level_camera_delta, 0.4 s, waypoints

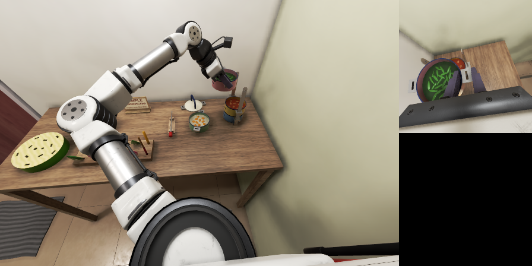R 114 324 531, 66 75 8, 10 1 -99, 26. Camera 1348, 0 77 64, 100 0 0

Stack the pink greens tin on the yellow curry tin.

R577508513500500500474
